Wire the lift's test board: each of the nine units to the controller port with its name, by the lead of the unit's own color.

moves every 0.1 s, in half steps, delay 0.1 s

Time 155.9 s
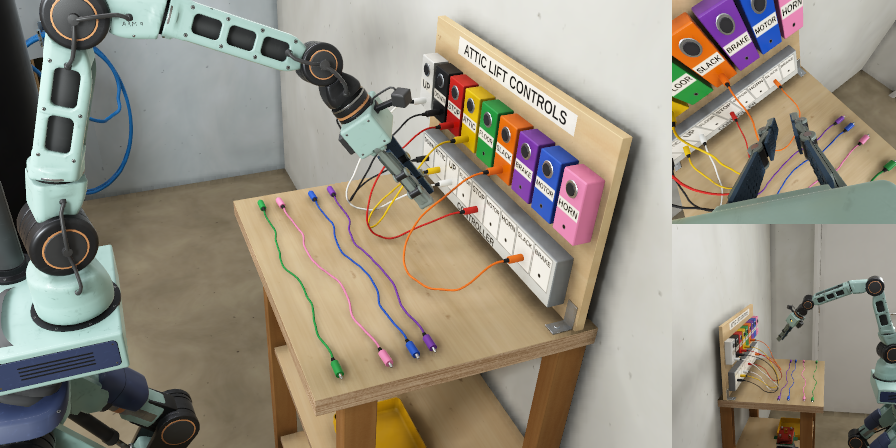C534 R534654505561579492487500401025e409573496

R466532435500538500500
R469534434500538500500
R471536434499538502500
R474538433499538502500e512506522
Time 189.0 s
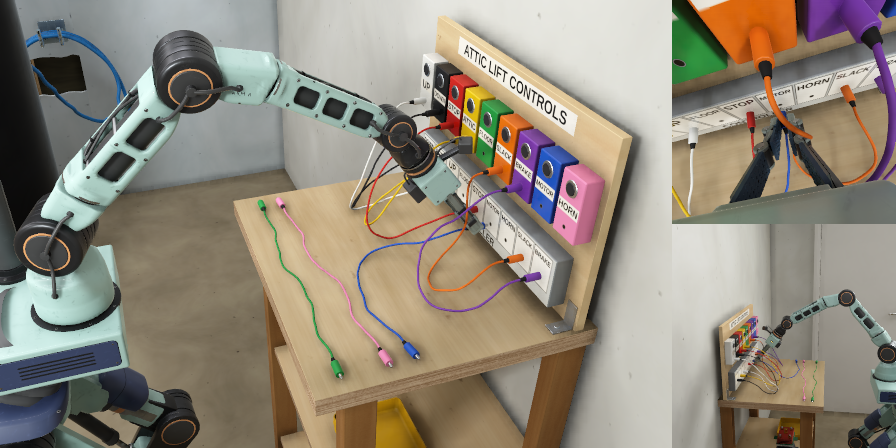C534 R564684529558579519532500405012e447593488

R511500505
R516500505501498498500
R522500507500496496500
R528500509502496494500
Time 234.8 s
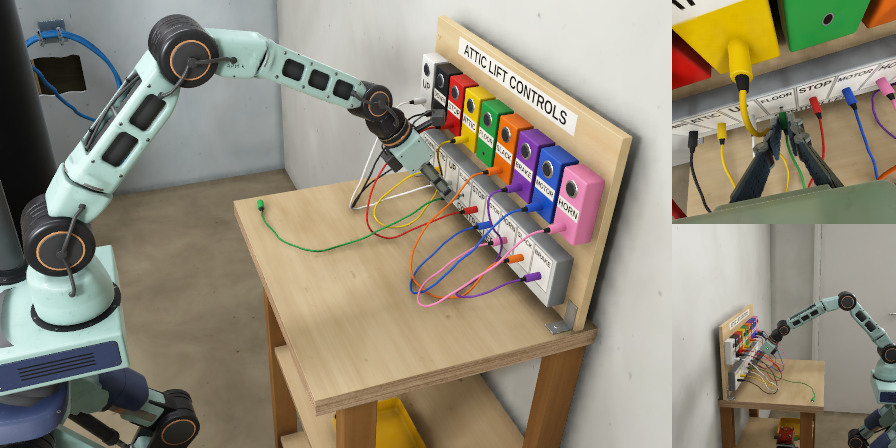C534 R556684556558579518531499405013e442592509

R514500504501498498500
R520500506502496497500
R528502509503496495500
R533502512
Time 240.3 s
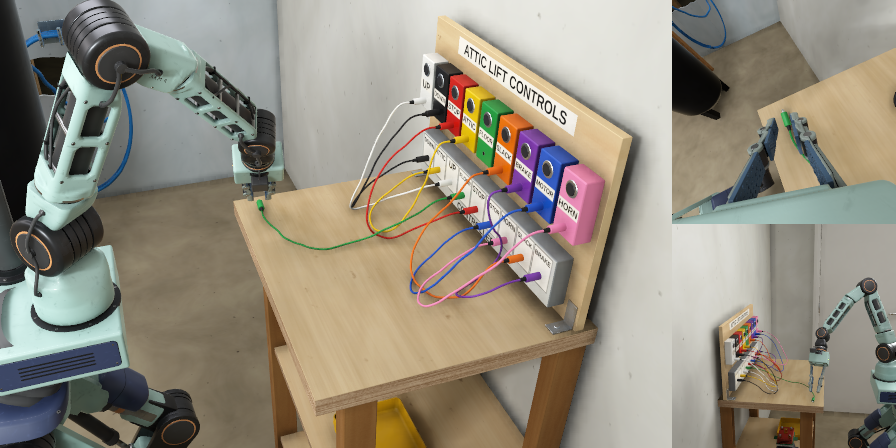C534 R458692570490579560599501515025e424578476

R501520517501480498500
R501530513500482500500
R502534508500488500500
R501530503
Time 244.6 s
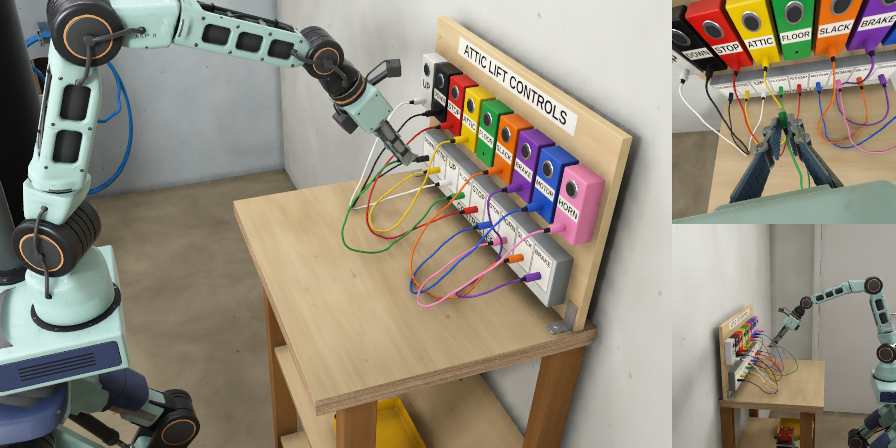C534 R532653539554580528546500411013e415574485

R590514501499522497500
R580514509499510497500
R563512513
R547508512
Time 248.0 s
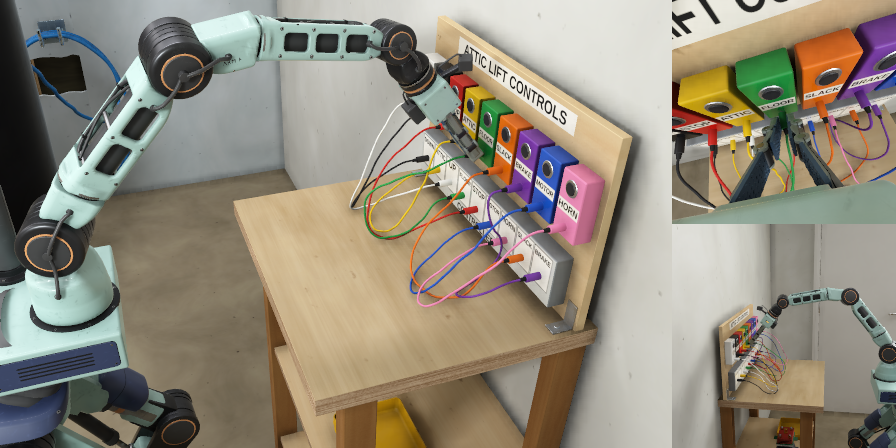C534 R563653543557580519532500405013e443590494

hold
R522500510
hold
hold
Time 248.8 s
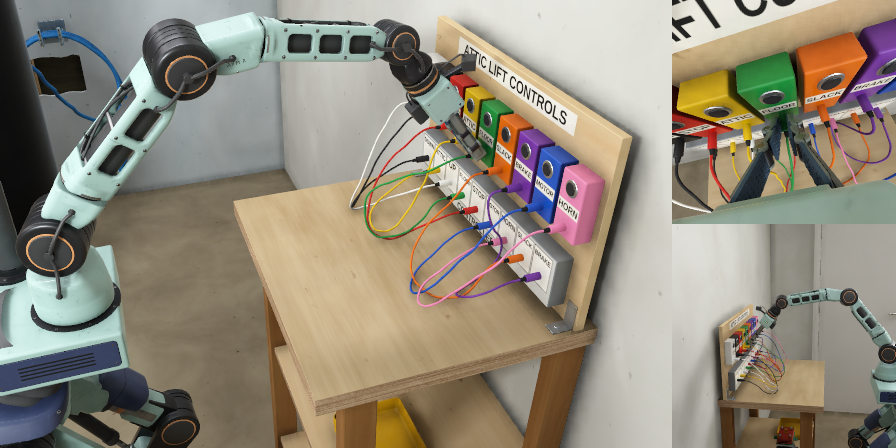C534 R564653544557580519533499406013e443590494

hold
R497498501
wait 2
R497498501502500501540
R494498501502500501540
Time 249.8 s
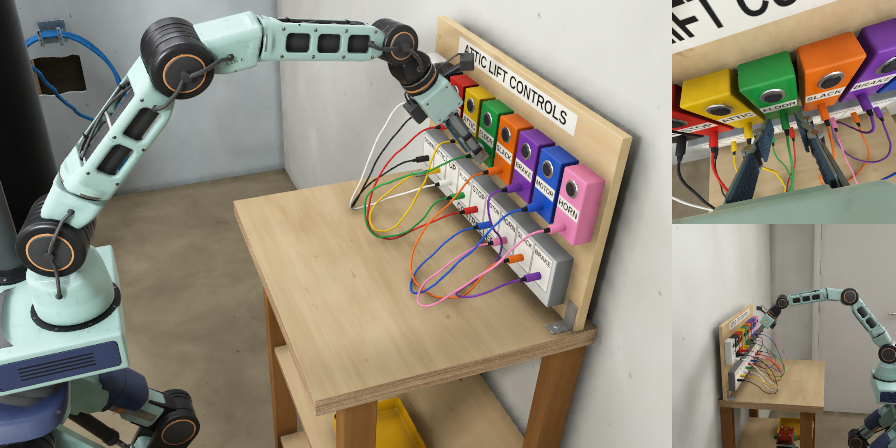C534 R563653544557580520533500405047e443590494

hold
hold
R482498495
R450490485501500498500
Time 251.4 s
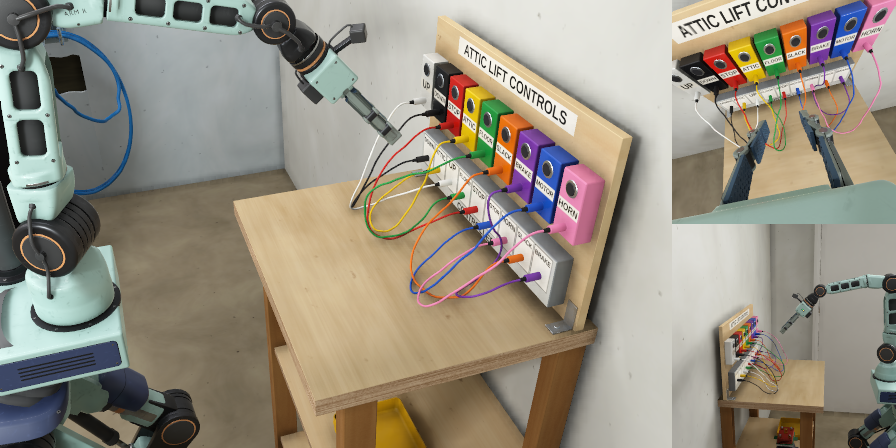C534 R519633529563575522533500405056e392570488

hold
hold
hold
hold
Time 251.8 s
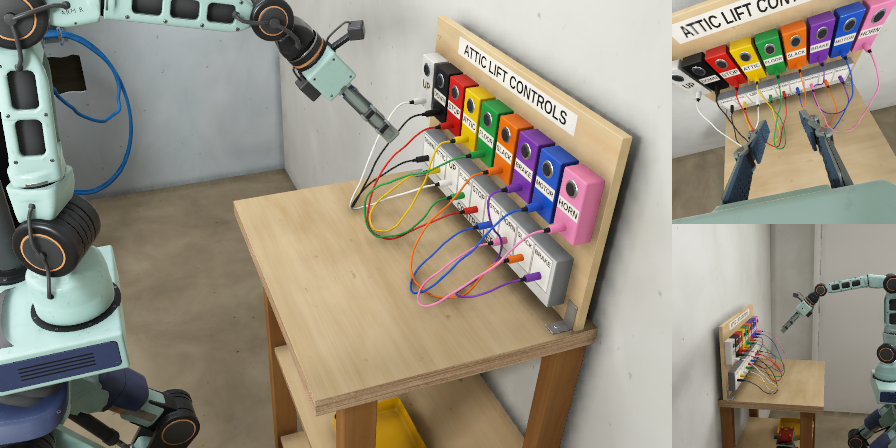C534 R519633528563575522533500405055e391570488

hold
hold
hold
hold
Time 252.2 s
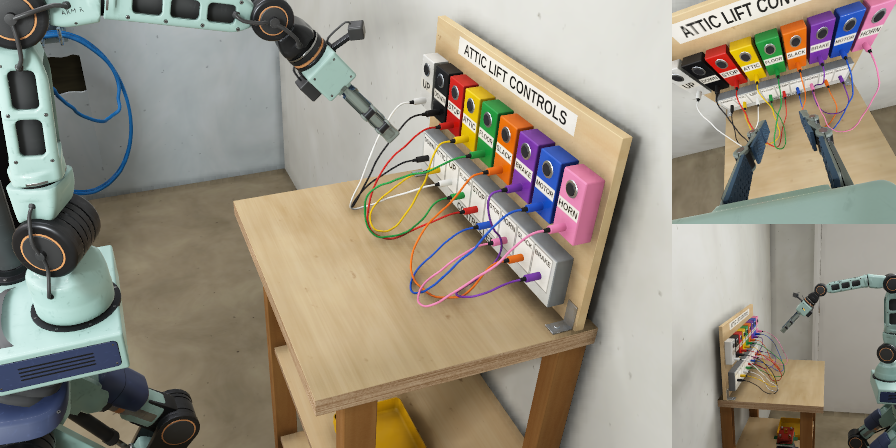C534 R519633529562575522533500406055e391570488

hold
hold
hold
hold
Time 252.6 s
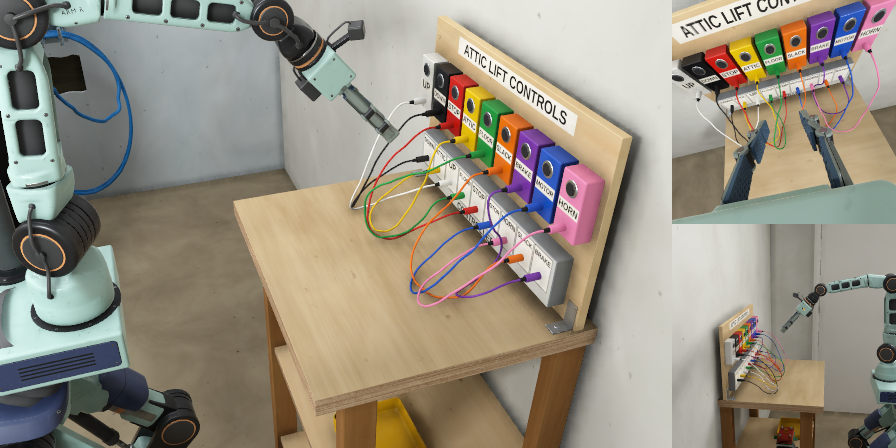C534 R519633529562575522533500406055e391570488

done
